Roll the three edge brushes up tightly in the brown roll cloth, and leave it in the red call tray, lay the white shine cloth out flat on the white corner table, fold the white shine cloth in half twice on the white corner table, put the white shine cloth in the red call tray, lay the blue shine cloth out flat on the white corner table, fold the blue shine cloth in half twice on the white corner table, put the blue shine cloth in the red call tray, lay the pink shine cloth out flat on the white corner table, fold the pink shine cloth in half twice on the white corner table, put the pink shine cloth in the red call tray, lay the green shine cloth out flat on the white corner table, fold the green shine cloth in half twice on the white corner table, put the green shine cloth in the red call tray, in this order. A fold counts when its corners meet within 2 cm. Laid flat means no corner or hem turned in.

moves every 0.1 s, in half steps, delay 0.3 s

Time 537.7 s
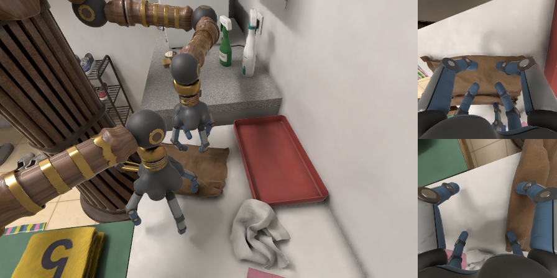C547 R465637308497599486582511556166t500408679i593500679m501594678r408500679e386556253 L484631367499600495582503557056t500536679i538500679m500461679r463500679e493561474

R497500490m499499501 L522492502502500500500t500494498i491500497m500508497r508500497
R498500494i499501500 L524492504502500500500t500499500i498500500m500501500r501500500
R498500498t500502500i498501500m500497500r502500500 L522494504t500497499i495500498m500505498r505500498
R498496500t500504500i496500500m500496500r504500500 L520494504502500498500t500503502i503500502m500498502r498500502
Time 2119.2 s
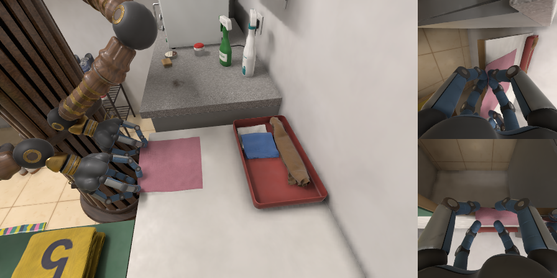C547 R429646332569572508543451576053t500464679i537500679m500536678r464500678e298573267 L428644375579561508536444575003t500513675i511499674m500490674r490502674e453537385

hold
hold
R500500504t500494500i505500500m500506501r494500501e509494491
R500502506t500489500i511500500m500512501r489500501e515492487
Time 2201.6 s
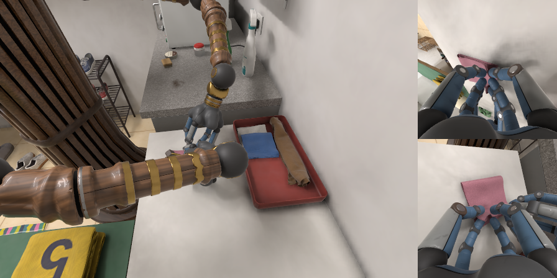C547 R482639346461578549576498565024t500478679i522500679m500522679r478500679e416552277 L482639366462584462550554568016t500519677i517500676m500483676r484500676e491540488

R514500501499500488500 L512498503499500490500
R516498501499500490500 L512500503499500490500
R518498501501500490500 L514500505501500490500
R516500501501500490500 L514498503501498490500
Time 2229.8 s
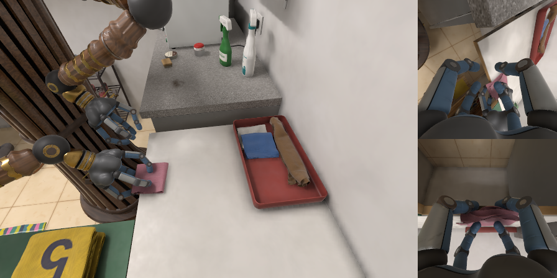C547 R437647337568573509543452576056t500461677i539498677m500537677r463500676e312579264 L419632380565575484568453556054t500537679i537500678m500463679r463500678e463528394

R494492502t500504499i493502498m500497499r503500499
R494492502t500506498i491502497m500496499r504500499
R494492502t500507498i490502497m500495499r505500499
R496494502t500502499i497502499m500499500r501500500
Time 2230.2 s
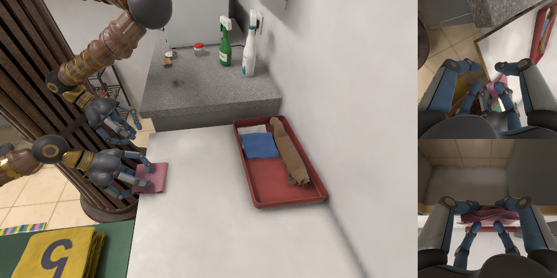C547 R437647337568573509543452576054t500461678i540498678m500535676r465500676e311578264 L419632380565575484568453556054t500537679i537500678m500463679r463500678e463528394

Rt500501500i498501500m500500501r500500501
R498498500m500500501r500500501
hold
R498498502t500501500i498501500
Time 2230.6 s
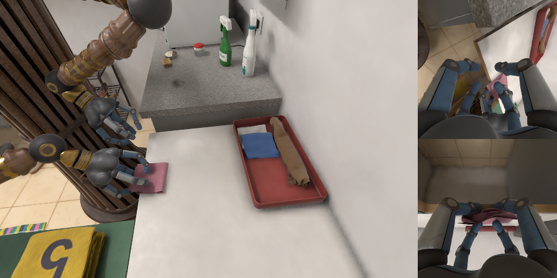C547 R436645337568573509542452576045t500466676i532499676m500531676r469500675e311577264 L419632380565575484568453556054t500537679i537500678m500463679r463500678e463528394

Rm500499500r501500500
Rm500499500r501500500
Rt500501501i498501500
Rm500499500r501500500
Rt500502500m500498500r502500500
Ri497501500
Rt500502499i497501499m500498499r502500499
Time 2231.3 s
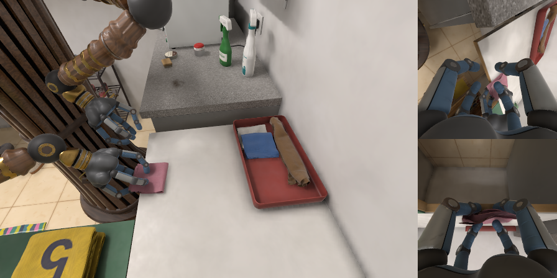C547 R436645337567573509542452577041t500469677i531499677m500529676r471500676e310577264 L419632380565575484568453556054t500537679i537500678m500463679r463500678e463528394

Rt500502500i496501499
R502500504m500498500r502500500
hold
R500500502498502502500
R498500500498502504500t500502500i496501499m500499500r501500500
R496500500497502510500t500501500i498500500
R496496500495502518500t500498501i502500501m500504501r496500501
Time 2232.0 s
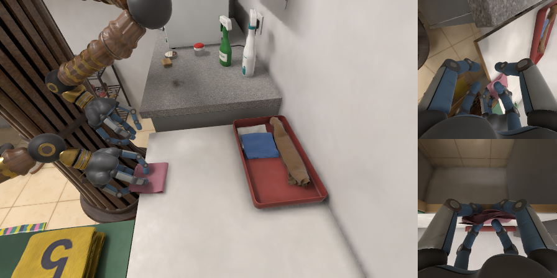C547 R435645337567574508543452577037t500471677i529500677m500527676r473500676e311577264 L419632380565575484568453556054t500537679i537500678m500463679r463500678e463528394

R498494502496500524500t500494501i507500502m500508502r492500502
R500492502496500530500t500493501i508500502m500509502r491500502
R498490502496500530500t500495501m500506502r494500502
R498490502498500524500
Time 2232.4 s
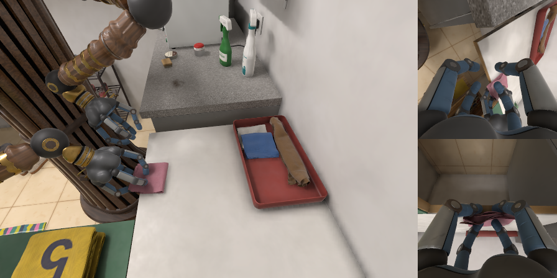C547 R435645336557582506549460577041t500469678i530500677m500530677r470500677e321575260 L419632380565575484568453556054t500537679i537500678m500463679r463500678e463528394

R500494502497500516500
R498496502499500508500
R498498502
hold
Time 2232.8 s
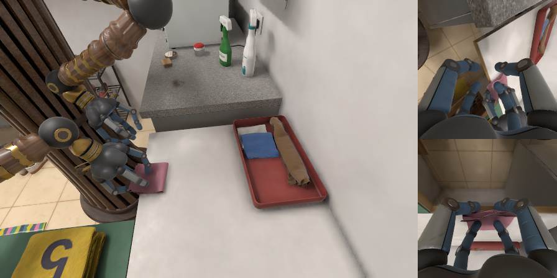C547 R434644336542591504556471578052t500464679i535500678m500536679r465500679e336571256 L419632380565575484568453556054t500537679i537500678m500463679r463500678e463528393

hold
hold
R496498504500498496500t500503500i498500500m500498500r502500500
R493498507499496492500t500504499i495500499m500494498r506500498
R491500507501496492500t500511495i485500494m500484493r516500493
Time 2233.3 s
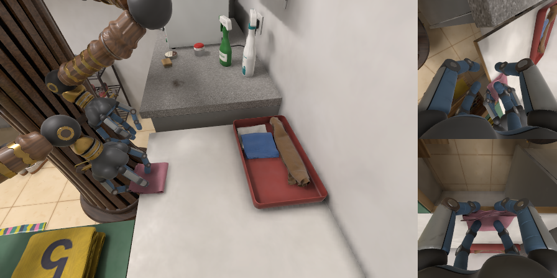C547 R434644336541591505556471578052t500464679i535500678m500536679r464500679e337571256 L419632380565575484568453556054t500537679i537500678m500463679r463500678e463528393

R494498506501498490500t500517492i475500488m500474487r526500487
R496498506501500488500t500517492i476500487m500475487r525500487
R497500508501500488500i484500492m500484492r516500492
R496500506503500486500t500506498m501491496r508500497
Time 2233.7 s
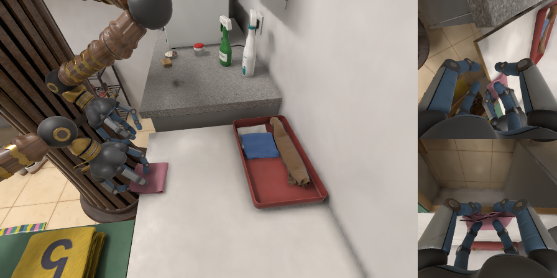C547 R433644337545589506553468579034t500472676i526500675m500526675r475500675e332571256 L419632380565575484568453556054t500537679i537500678m500463679r463500678e463528393

R496500506503500486500t500506498i491502496m502492497r508499497
R498500504501500486500i490502496m502491496
R500500504501500486500t500507497i489502495m502490495r510499495
R500500504503500488500t500507497m502489494
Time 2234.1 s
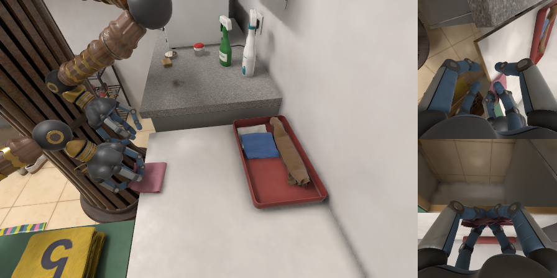C547 R433644338554584507549462578010t500483672i514498670m498512669r488501669e323574259 L419632380565575484568453556054t500537679i537500678m500463679r463500678e463528394

R500500502503500488500t500508497i488502494r511498495
R498500502501500486500t500508496i488502493m502488493r512498494e463500513
R496498502501500486500i487503493m502487493e469494509
Rt500509495r513498493
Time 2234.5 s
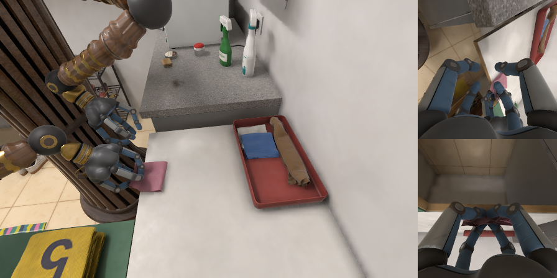C547 R433644338562578508545456578009t500484673i513497671m498512671r488502670e315576262 L419632380565575484568453556054t500537679i537500678m500463679r463500678e463528394

hold
Ri486503491m502486491
Rt500510495r514498492
hold
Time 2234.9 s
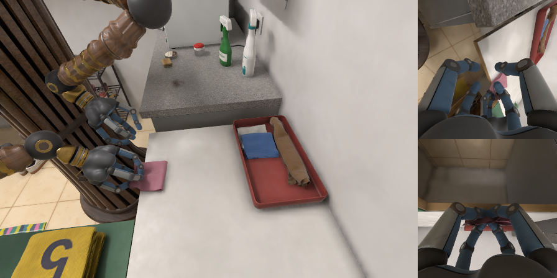C547 R433644338567573509542452577008t500484674i513497672m498512672r488502672e311575263 L419632380565575484568453556054t500537679i537500678m500463679r463500678e463528394

hold
R496498502t500510494i485503491m502485491
Rr515498491
R498500502
R498500502
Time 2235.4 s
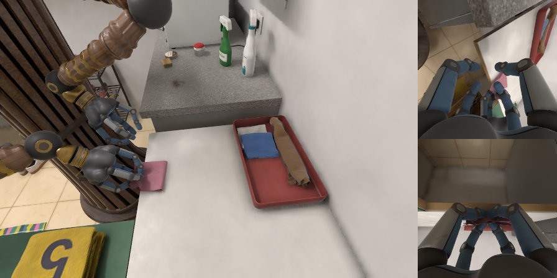C547 R433644338567573509542452577008t500485674i513497672m498512672r488502672e310575263 L419632380565575484568453556054t500537679i537500678m500463679r463500678e463528394

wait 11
R502492502500498500500
R506482502
R510476499500496498500
R514472499500494498500
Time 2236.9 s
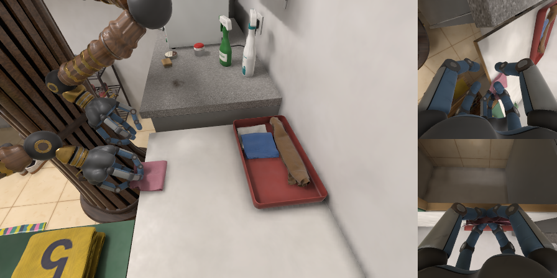C547 R433644338567573509542452577008t500485674i513497673m498512672r488502672e311574262 L419632380565575484568453556054t500537679i537500678m500463679r463500678e463528394

R516470499500494500500t500510494
R516470499500496500500
R518468497500496500500
R522468494500494500500
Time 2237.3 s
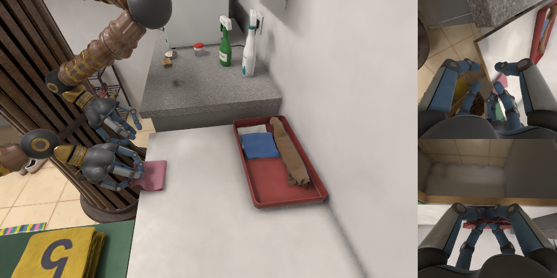C547 R436639338567573512539452579008t500485674i513497673m498512672r488502672e315569259 L419632380565575484568453556054t500537679i537500678m500463679r463500678e463528393

R523468492500494500500
R525468488500494498500
R529468490500494498500
R531468489500496500500
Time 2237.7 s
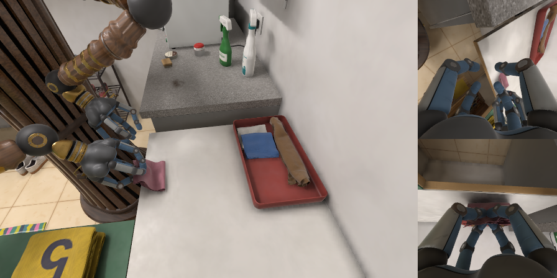C547 R440632336567573514536452580008t500485674i513497673m498512672r488502672e322562254 L419632380565575484568453556054t500537679i537500678m500463679r463500678e463528393

R532472493500496500500
R532476497
R534478503500498498500
R537480505
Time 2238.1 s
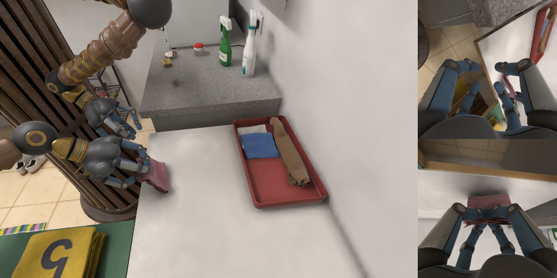C547 R447625334566573517533452581008t500485674i513497673m498512672r488502672e329554250 L419632380565575484568453556054t500537679i537500678m500463679r463500678e463528393

R539484509
R541484511500498500500
R543484513
R543486513
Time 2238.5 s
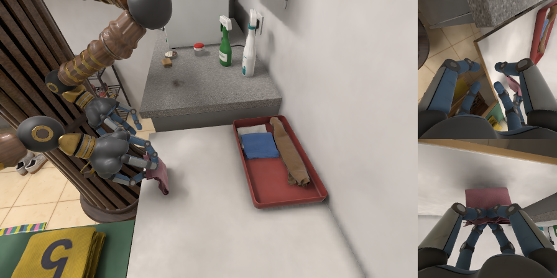C547 R455621334566573518531451582008t500485674i513497673m498512672r488502672e339552248 L419632380565575484568453556054t500537679i537500678m500463679r463500678e463528393

R543488513
R545486514
R547488516498498500500
R550488520498494498500
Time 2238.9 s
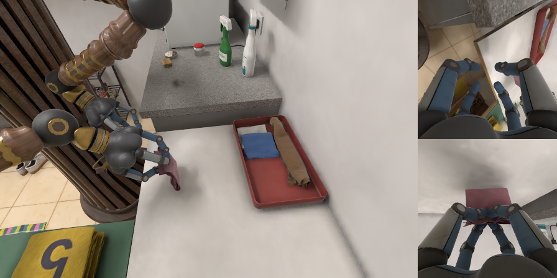C547 R465618336566573519531451582008t500485674i513497673m498512672r488502672e350550248 L419632380565575484568453556054t500537679i537500678m500463679r463500678e463528393

R554488522500492498500
R556486524500492500500
R556488528500492500500
R557488530500490498500
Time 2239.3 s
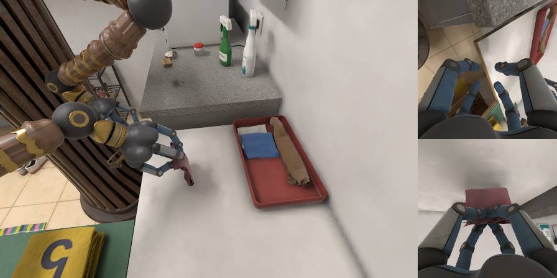C547 R476616340566573520528452583008t500485674i513497673m498512672r488502672e363548249 L419632380565575484568453556054t500537679i537500678m500463679r463500678e463528393

R550490526500490498500
R544490523500492500500t500510494e553472512
R533492517500494500500
R523492514500496498500
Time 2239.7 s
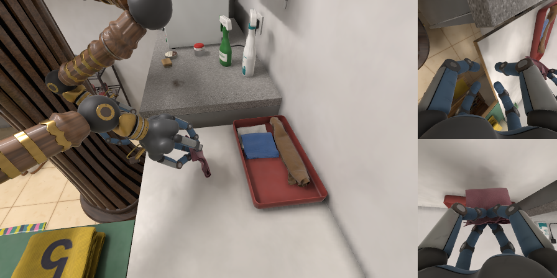C547 R489614345564573525522452585008t500485674i513497673m498512672r488502672e377544252 L419632380565575484568453556054t500537679i537500678m500463679r463500678e463528393

R511494509
R502496504500498500500
hold
hold
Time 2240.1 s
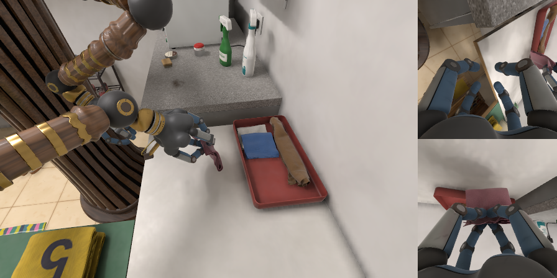C547 R496613349563573527519452585007t500485674i513497673m498512672r488502672e384541254 L419632380565575484568453556054t500537679i537500678m500463679r463500678e463528393

hold
hold
hold
hold
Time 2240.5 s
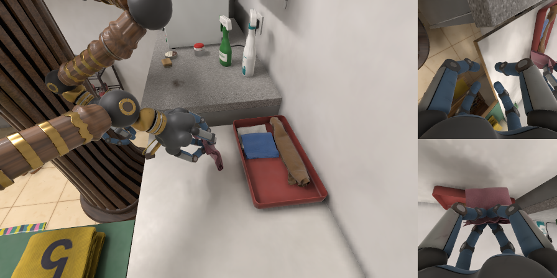C547 R496612349563573528518452586007t500485674i513497673m498512672r488502672e384540254 L419632380565575484568453556054t500537679i537500678m500463679r463500678e463528393

hold
hold
hold
hold
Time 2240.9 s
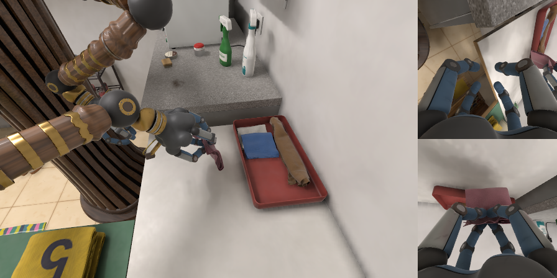C547 R496612349563573528518452586007t500485674i513497673m498512672r488502672e384541254 L419632380565575484568453556054t500537679i537500678m500463679r463500678e463528393

hold
hold
hold
hold
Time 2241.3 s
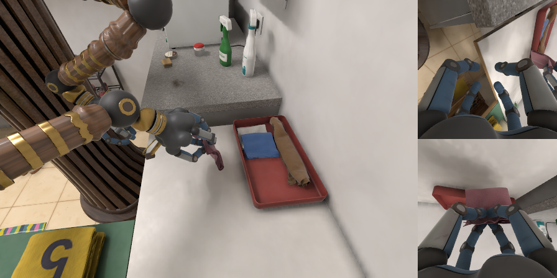C547 R496612349563573528518452586007t500485674i513497673m498512672r488502672e384541254 L419632380565575484568453556054t500537679i537500678m500463679r463500678e463528393

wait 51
L498498502
Re504502500 Le504496504
Re504504498 Le504498506
Re504506498 Le507502507
Re504504498 Le507504509
Re504506500 Le511508507
Re502506498 Le509506509
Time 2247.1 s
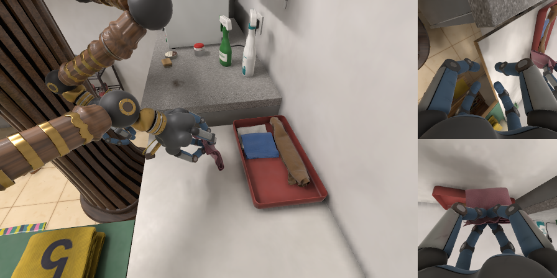C547 R496612349563573528518452586007t500485674i513497673m498512672r488502672e384542253 L419632380564575484568453556054t500537679i537500678m500463679r463500678e464529393

Re502508498 L498498502e509506509
R498498502e502508498 Le509508509
Re502508498 Le509508511
Re502508500 L500498502502500500500e509506513
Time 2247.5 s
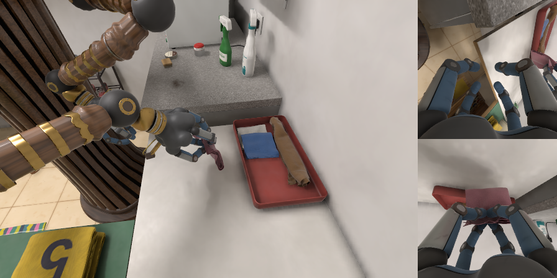C547 R496613349563573528518452586007t500485674i513497673m498512672r488502672e384543253 L419632380564575484568453556054t500537679i537500678m500463679r463500678e465531395

Re502508500 L498500502e507508511
Re502506500 Le505508510
Re500508500 Le505508510
hold
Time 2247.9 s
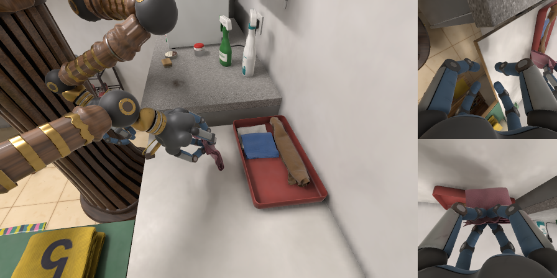C547 R496612349563573528518452586007t500485674i513497673m498512672r488502672e384545252 L419631380564575484569453555054t500537679i537500678m500463679r463500678e466533397

R498500502i484503490m502484490e502506500 Le505504508
L500502502
Rr516498491
hold
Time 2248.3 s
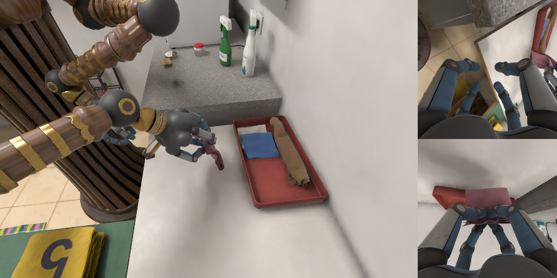C547 R496612349563573528518452586008t500485674i513497673m498512673r488502672e384546252 L419631380564575485569453555054t500537679i537500678m500463679r463500678e466534398

L498500502
Rt500511494
hold
hold
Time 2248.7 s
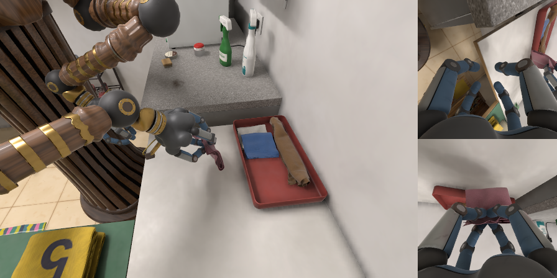C547 R496612349563573528518452586008t500485674i513497673m499512673r488502673e384546252 L419632380564575485568453555054t500537679i537500678m500463679r463500678e466535398

hold
Ri483503490m501483490r517498490
hold
R509498507500498500500
R523496512500496500500t500512493
R539494517498492500500
R550492518498490500500
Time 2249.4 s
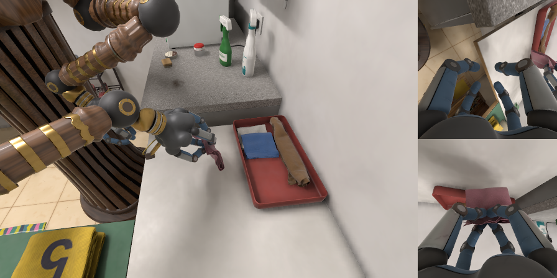C547 R496613349563573528518452586007t500485675i513497673m498512673r488502673e385546252 L419632380564575485568453555054t500537679i537500678m500463679r463500678e466535398

R556490520500490500500i482503489r518498489
R558490519500488500500m502483489
R556492520500486500500
R554494518500486500500
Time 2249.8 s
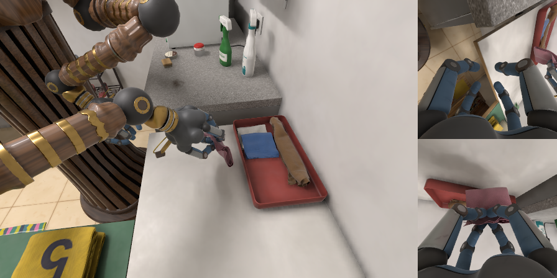C547 R506612352560573531513452587007t500485675i513497674m498512674r488502673e393543256 L419632380564575485568453555054t500537679i537500678m500463679r463500678e466535398

R549494516500486498500t500512493e538500523
R545496512500484498500e534506521
R543498511500480498500m502482489e532518520
R543498511502478498500e534528521
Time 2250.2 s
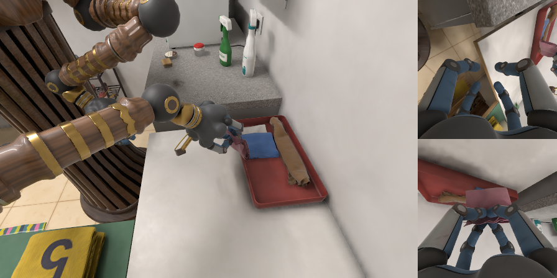C547 R518610356556574538504452588007t500485675i513497674m498512674r488502673e403541262 L419632380564575485568453555054t500537679i537500678m500463679r463500678e466535398

R541500509502478498500
R537502509500476498500t500513493i482503488m502482488
R535498509500476498500
R533498509500476498500r519498488
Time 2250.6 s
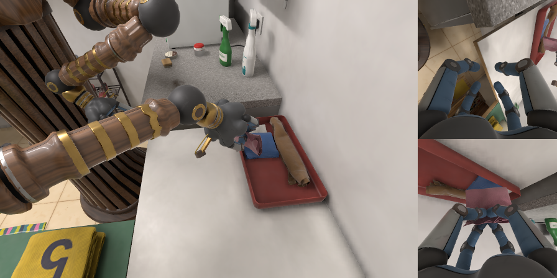C547 R528610358550573547490451587007t500485675i513497674m499512674r488502674e409546266 L419632380564575485568453555054t500537679i537500678m500463679r463500678e466535398

R529498510500476498500t500513492i481503488
R525498508500478500500m501481488
R523500508500478500500
R523502508500478498500
